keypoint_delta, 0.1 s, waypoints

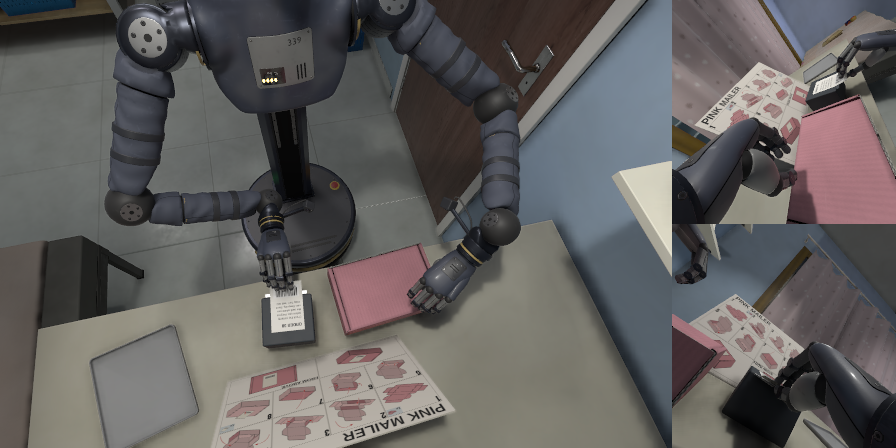R -85 836 194, 18 50 -85, 10 -87 -49, 0, tips 15 41 124, 21 53 125, 3 53 125, -12 51 122, -28 50 110. L 216 778 168, -20 96 -19, 72 28 64, 25, tips 15 -27 125, 21 -66 125, 4 -67 125, -12 -68 121, -27 -70 109. Base. Camera 1739, 3 92 39, 100 -4 0

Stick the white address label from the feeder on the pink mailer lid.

R500472510500501501500502500t502514495i499490496m501494497r500497499l500500500 L501500500495498498502500503t500500500i500499501m500500500r500500500l500500500 B500500500
